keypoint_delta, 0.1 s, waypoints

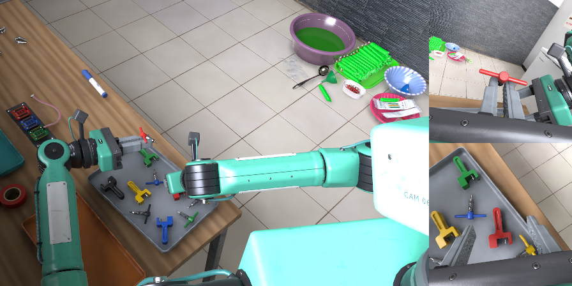R 7 898 610, -19 81 55, 94 0 34, 74. L -87 795 641, 91 11 40, 42 -27 -87, 9. Camera 964, 8 77 63, 100 -10 0

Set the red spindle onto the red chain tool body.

R495499511515500506482500494 L500501501495502508503497493
